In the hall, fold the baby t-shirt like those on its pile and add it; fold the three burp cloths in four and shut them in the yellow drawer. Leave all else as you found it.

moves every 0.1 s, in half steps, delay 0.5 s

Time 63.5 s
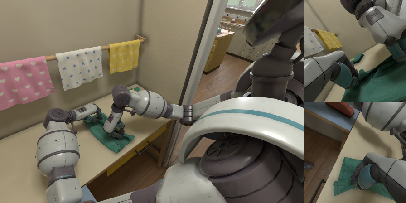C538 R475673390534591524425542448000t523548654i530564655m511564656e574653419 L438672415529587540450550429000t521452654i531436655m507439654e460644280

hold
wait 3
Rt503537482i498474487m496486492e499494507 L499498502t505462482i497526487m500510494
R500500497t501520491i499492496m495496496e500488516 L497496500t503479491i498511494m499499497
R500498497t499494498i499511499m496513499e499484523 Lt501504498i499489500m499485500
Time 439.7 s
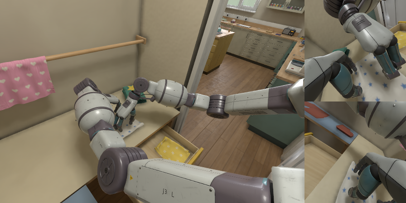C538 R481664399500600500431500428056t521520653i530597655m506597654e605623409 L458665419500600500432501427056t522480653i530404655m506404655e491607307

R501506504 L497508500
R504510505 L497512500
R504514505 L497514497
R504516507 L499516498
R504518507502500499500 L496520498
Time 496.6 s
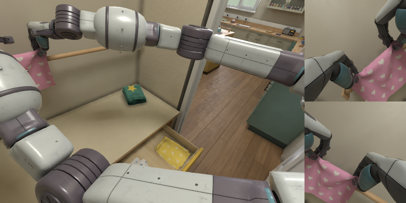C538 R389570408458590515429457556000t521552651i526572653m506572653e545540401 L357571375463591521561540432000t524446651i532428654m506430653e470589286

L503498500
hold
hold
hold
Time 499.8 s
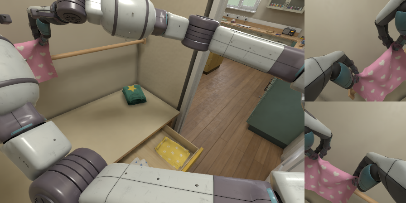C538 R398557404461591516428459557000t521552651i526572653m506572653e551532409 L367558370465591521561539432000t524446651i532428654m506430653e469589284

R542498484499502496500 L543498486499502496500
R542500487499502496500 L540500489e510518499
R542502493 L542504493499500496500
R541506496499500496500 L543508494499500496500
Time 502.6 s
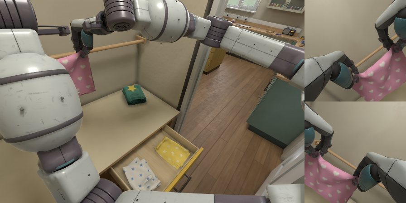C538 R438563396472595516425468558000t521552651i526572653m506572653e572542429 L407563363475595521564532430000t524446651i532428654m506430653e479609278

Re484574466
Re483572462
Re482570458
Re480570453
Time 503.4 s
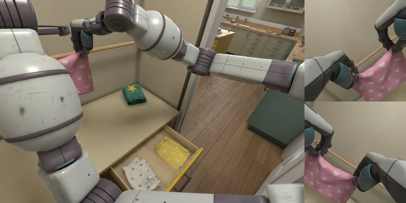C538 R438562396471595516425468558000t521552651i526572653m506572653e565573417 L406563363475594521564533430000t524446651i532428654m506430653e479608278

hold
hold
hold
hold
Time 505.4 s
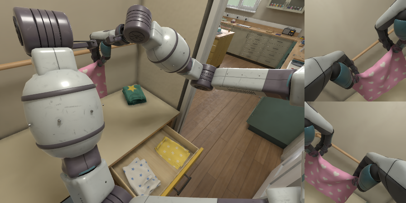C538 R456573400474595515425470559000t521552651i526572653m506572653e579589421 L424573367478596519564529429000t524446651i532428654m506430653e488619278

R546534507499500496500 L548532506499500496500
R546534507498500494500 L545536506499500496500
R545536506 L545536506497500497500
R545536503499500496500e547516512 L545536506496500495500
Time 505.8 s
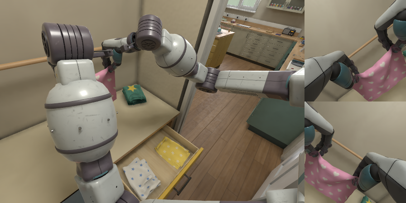C538 R466580402476596514424473559000t521552651i526572653m506572653e588594424 L434580369480596518564527428000t524446651i532428654m506430653e493625277

R545536506499500496500 L546534505
R545534506497500497500 L546536505497500497500
R545540503496500495500 L545540503496500495500
R545538503498500494500 L544538504496502495500
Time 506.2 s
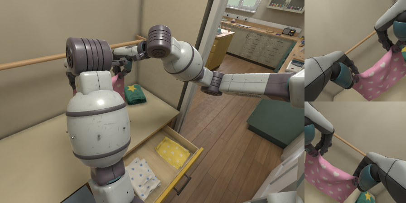C538 R476587403480597514424476560000t521552651i526571653m506572653e598599426 L444588370482597517565525428000t524446651i532428654m506430653e499630276

R544536504 L544536504496502495500
R544540504499500496500 L542540503
R544540502496500495500 L544538502497500497500
R542540503496502495500 L544540502496500495500
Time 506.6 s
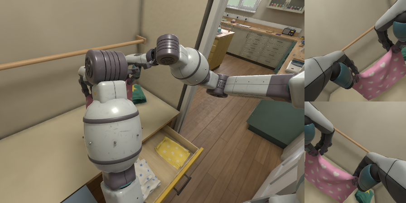C538 R486595404482598512423478560000t521552651i526571653m506572653e608603427 L454596371484598515566522428000t524446651i532428654m506430653e505635275

R541540501498500494500e548510503 L544540502
R543542500498500494500e549508505 L541540501499500496500
R543540500e551508503 L541542501498500494500e512512468
R543544500497500497500 L543542500496500495500e498506462
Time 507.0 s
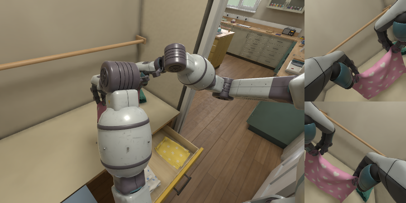C538 R495603405484598511423481560000t521552651i526571653m506572653e618607428 L464604371487598513565518427000t524446651i532428654m506430653e512640272

R538538501499500496500 L538538498497500497500
R536536498498500494500 L534536499497500497500
R531534499 L531534499497500497500
R527530500497500497500 L528530499497500497500
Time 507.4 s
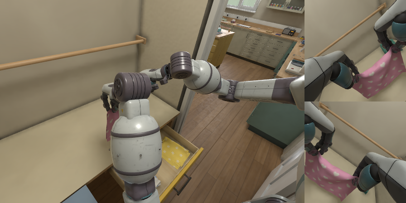C538 R504612405487599509422484561000t521552651i526571653m506572653e629609428 L473612372490599512566515426000t524446651i532428654m506430653e517644268

R523524499 L523526499
R518520500 L518520500499500498500
R514516498499500498500 L514514498
R510512499i503477491 L510512499499500498500
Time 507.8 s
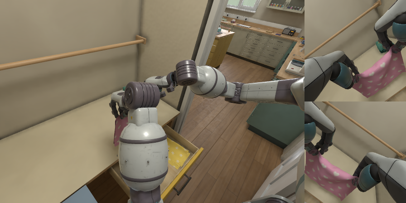C538 R513620404490599508422487561000t521552651i526571653m506572653e638611428 L481620371492599509566512426000t524446651i532428654m506430653e521646263

R506508500 L506508500
hold
Rt505531485i502477490
hold
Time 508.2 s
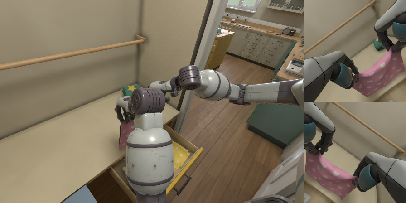C538 R517625404491599507422489561000t521552651i526571653m506572653e643612427 L486625371493599508566511426000t524445651i532428654m506430653e524648262

hold
R500502500m500490496 L499504498
R500508500 L499508498
R498516501499500498500 L500514500
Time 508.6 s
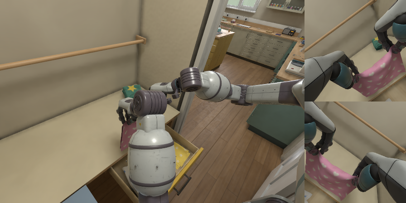C538 R518626404492599507422489561000t522551651i528571654m506571653e644612427 L487626371493599508567510426000t524445651i532428654m506430653e525648261

R498518501i500476490 L498518501499500498500
R497522503499500498500t504532485 L497522503
R497524505499500498500 L495524504499500498500
R491526508499500498500m501490496 L489526509497500497500
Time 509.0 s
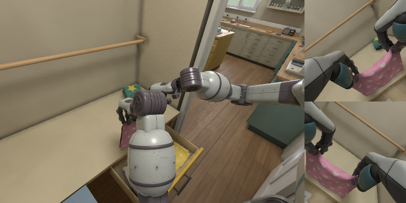C538 R518627404492599507422489561000t522551651i529571654m505571653e645613427 L487627371493599508567510426000t524445651i532428654m506430653e525648261

R483524514497500497500 L482524516
R476524521m501489495e486498502 L474524522497500497500
R470524526496500498500e484496503 L470524524497500497500
R470522526496500498500t506533484 L470522526499500496500
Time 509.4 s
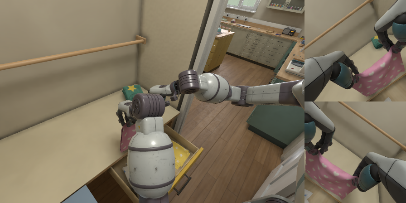C538 R518632405493600506422491561000t521551652i525571654m505571653e645614426 L486632371494600507567509426000t524445651i532428654m506430653e526649259

R470518526496500495500 L470518526499500496500
R470518526497500497500 L470518526496500495500
R468520528497500497500 L467518526497500497500
R470522526496500498500 L468520528497500497500
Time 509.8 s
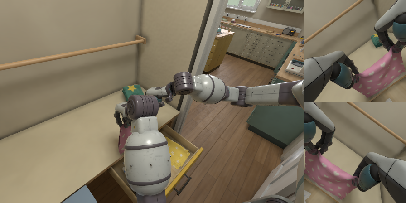C538 R513637409495600504421494562000t521551652i525571654m505571653e643614426 L482637375497600504567505426000t524445651i532428654m506430653e525648262

R470520526496500498500 L470520526497500497500
R471518528497500497500 L470520526497500497500
R471520528497500497500 L471522525497500497500e474484510
R470522526497500497500 L470522526497500497500e457476500
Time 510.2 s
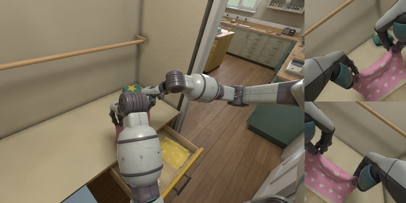C538 R507641414498600501421498562000t521551652i525571654m505570653e638614426 L475641381500600502567502426000t524445651i532428654m506430653e522646267

R470524526497502497500 L469522525497500497500e460476503
R470524524497502497500 L470524524499500496500m501509496e476484513
R473526524497500497500 L473526524499500496500
R474524525497500497500 L473524524497500497500
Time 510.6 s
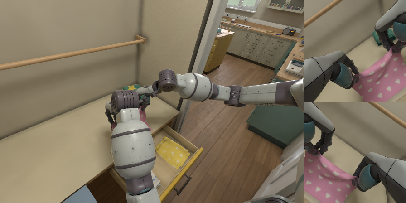C538 R501646420500600498421502561000t521551652i525571654m505570653e632614425 L469646387503600499567498425000t524445651i532428654m506430653e518644271

R474526525 L473524524497500497500t502470485m500509496
R473528524497500500500 L473526524
R474528522496500498500 L473528524499498498500
R474528522497500497500 L474530522497500497500
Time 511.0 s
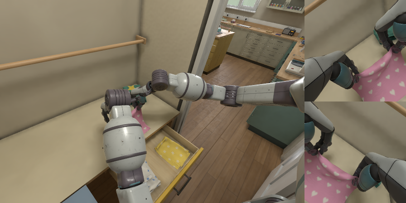C538 R494651425503600496422505562000t521551652i525571654m505570653e627614424 L463651392506600497566494425000t524445651i532427654m507431653e512640274

R474528522497500497500e472494498 L474528522497500497500e480482517
R474530522 L474530522497500497500e466476506
R474528522499500498500 L473528521e468476509
R474528522499500498500 L473528521499500498500e483482517
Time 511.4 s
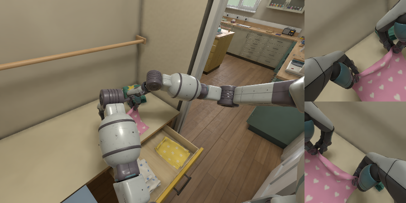C538 R489657430505600493422509562000t521551652i525571654m505570653e621614423 L457657396508600495567491426000t524445651i532427655m506431653e510638279

R476528524499500498500 L474528522499500498500e491486524
R477530520499500498500 L479530521499500498500
R479528518497500497500 L480528520499500498500e486484517
R480520517 L480522517499498498500e478478514
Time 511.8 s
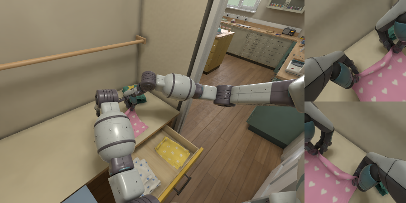C538 R483663435508599491422512561000t521551652i525571654m505570653e615614422 L452663401510599493566488426000t524445651i532427655m506431653e505633282

R481518514499500498500 L481520514499498498500e478476511
R488522511 L485520510497500497500e486482512
R488516511500502497500 L488516511e492488512
R491512508 L489510509
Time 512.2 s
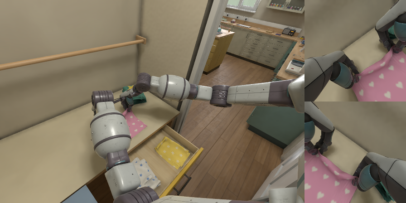C538 R479669439510599489422514561000t521551652i525571654m505570653e609613420 L447669406512599491566486426000t524445651i532427655m506431653e503630287

R492510507499500498500 L494510505499500498500
R497506505 L495504504
hold
L500500500
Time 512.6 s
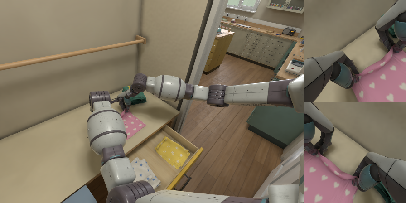C538 R475673442511599488423516561000t521551652i525571654m505570653e604612419 L444673408513599489566483427000t524445651i532427655m506431653e499625290

hold
hold
R497500503499500498500 L497500503499500498500
R495500504497500497500 L495500504497500497500
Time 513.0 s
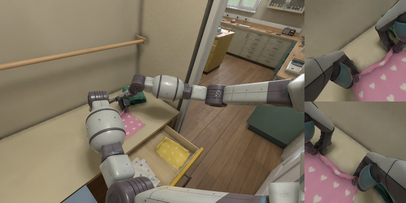C538 R474674443512598487423517561000t521551652i525571654m505570653e602612418 L443674409514598489566482427000t524445651i532427655m506431653e499624291

R492500507496500495500 L492500507496500495500
R492500507495500494500 L490500506495500494500
R492502509493500492500 L490500506493500492500
R491500511493500492500 L490500506493498492500
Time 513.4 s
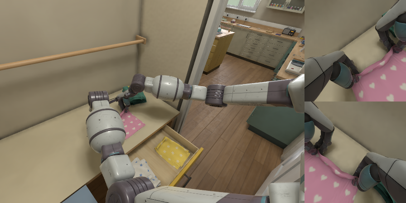C538 R474674443512598487423518561000t521551652i525571654m505570653e602612418 L443674409514598488566482427000t524445651i532427655m506431653e499624292

R492500509495500494500 L492500507495498494500
R495500504 L493500504497500497500
R500500503499500498500
L500500500
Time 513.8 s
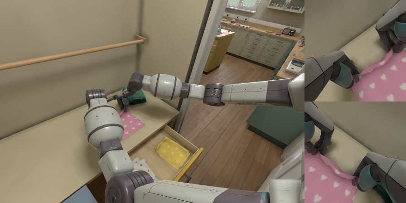C538 R473674444517597483424523560000t521551652i525571654m505570653e597610418 L441674410518597485565476427000t524445651i532427655m506431653e497621296

hold
hold
hold
hold
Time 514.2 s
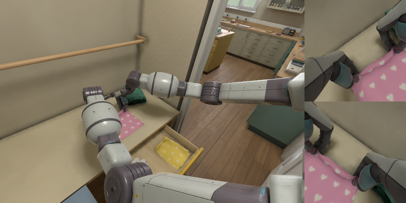C538 R472674446519596481424527559000t521551652i525571654m505570653e594608417 L440674411521596482564473428000t524445651i532427655m506431653e497618299

L498500501499500498500
hold
L498500501
hold
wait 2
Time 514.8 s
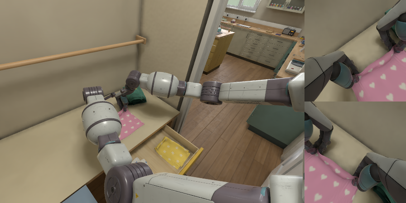C538 R472674446519596481424527559000t521551652i525571654m505570653e594608417 L440674411521596482564473428000t524445651i532427655m506431653e497618300

R495498504t505528487i504479491m501493496 L497498503501500502500t501475488i497520491m500506497
R492498507501500502500t502506497i503496498m501506500 L494498505t499498497i497503497m500493500
R491496508t500478501i503518500m501521501 L491498508501500502500t497526502i498484500m500483501
R491496508501500502500t499469502i502524501 L489498509501500502500t498536502i499477500m500476501
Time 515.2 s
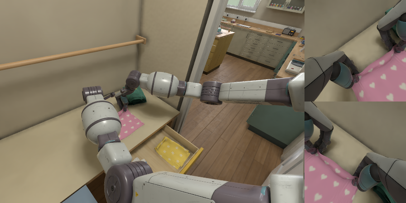C538 R472674446519596481424527559000t521551652i525571654m505570653e594608417 L440675411522596482564472428000t524445651i532427655m506431653e496618300

R488496508503500503500t499468502i502525501m500520501 L489496509503500503500t499534503i500477501m500480501
R488498508t500484500i501512500m500510500 L489494509t499517500i500489500
R492498507501500502500t500495500m500505500 L490496506t500505500
R492496507500500503500 L491496505501500502500
R497494505501498504500t500501500 L494496502503502503500t500499500i500501500
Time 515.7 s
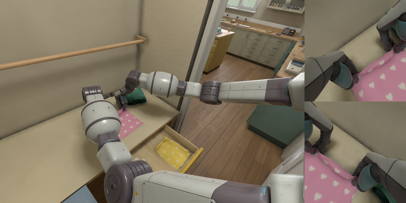C538 R471674447519596481424526560019t522542652i528579654m506583654e592607417 L438674413521596483564473428017t522457652i530420654m506419654e496617301

R501490502503496503500 L498492501503504503500
R504482499503494503500 L499482498504506502500
R503478497503492503500 L499476498504508502500
R506476498504490505500 L499476498504512505500
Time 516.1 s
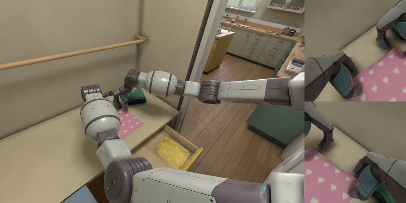C538 R469673449517597482424525560057t521519653i530597654m506597654e591606417 L436673414520597484565475428057t521481653i530403654m506404654e496615303

R507476496505486506500 L500476500504514505500
R510478494502480506500 L500478500505520503500
R512482489502476506500 L500480500505524503500
R515484484502472506500 L501486502505530503500
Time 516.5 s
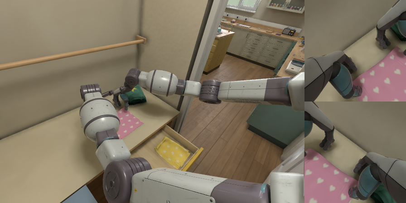C538 R469670449515598484421522558056t521520653i530597654m506597654e593606418 L435671415517597486563478425056t521480653i530404654m506404654e495615301

R517488477503468503500e533498519 L505488503505532503500
R522488473501466504500e534496518 L507488505505534503500
R523490469501466504500 L508490503504534502500
R526488466501468504500 L508488506506534500500
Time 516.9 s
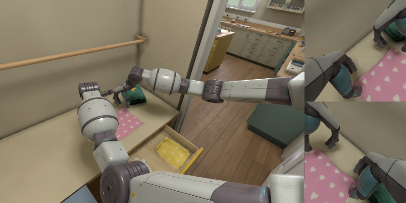C538 R470665448513599489414517548056t521520653i530597654m506597654e599607421 L435666415512598487553482417056t521480653i530404654m506404654e493615298

R530494461501468504500 L512492505506534500500
R530498461501468504500 L512496505504534502500
R525494462501466504500 L512492508505532503500
R524494463501466504500 L512494508505532503500
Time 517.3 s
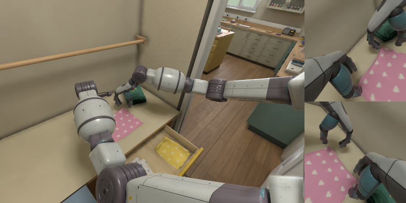C538 R474663443512599494405513527056t521520653i530597654m506597654e606607424 L436663415507599488532487406056t521480653i530404654m506404654e491614297

R521498463501468504500 L514498507504534502500
R518500466500468503500 L515500508503534500500
R514498467498468501500 L515500508504532499500
R508502464497470503500 L519502507503530497500
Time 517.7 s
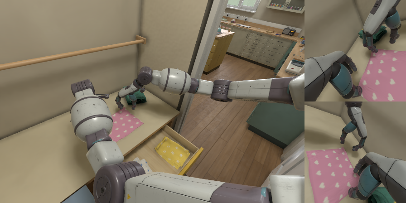C538 R480661435509600499400509504056t521520653i530597654m506597654e614608426 L438662417502600491508490401056t521480653i530404654m506404654e490612297

R505504461497470503500 L521502506503530497500
R504504459497470503500 L526502509503530497500
R503502458497468503500 L529504509503530497500
R500506455498468501500 L532504509502530499500
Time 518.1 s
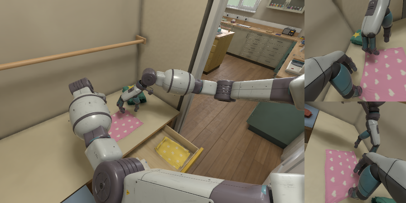C538 R484661428506600502402506479056t521520653i530597654m506597654e618608427 L441661418499600494484494402056t521480653i530404654m506404654e490610300

R496508456498470501500 L531504508502530499500
R493508456498472501500 L532506509503528497500
R493508456497472503500 L532508509503526497500
R493506458497476503500e479500494 L531508508502524499500
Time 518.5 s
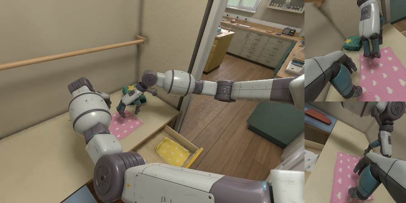C538 R485661420503600502409504458056t521520653i530597654m506597654e617609426 L446662420499600497462497407056t521480653i530404654m506404654e490608304

R494506468498480501500 L525504505502520499500
R494504478500484500500 L521502506502516499500
R495506483500490500500 L514504504502510499500
R498502491498494501500 L507502502500506500500
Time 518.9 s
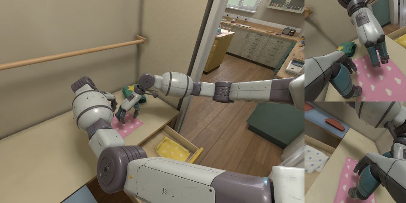C538 R484663410501600502421502439056t521520653i530597654m506597654e613610424 L453663422500600499443499418056t521480653i530404654m506404654e492606308

R500502497
hold
hold
R498504501 L497506503
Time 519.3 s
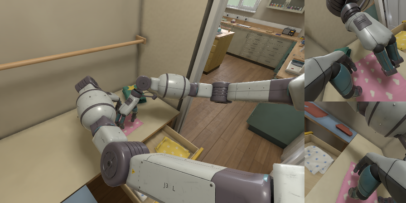C538 R483664404500600501430501428056t521520653i530597654m506597654e609610423 L458664423500600500432500426056t521480653i530404654m506404654e493605311

R497506505 L493510504
R495512510502500499500 L491514505
R492516512 L490518506
R491520511 L489522509
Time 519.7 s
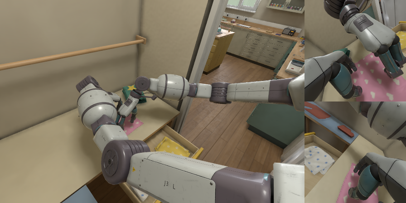C538 R483664403499600500432500427056t521520653i530597654m506597654e609610423 L459664423500600500431500427056t521480653i530404654m506404654e493605311

R491522511 L489522509
R492522509502502499500 L489522509
R494522508 L491524505
R497522505 L494526505
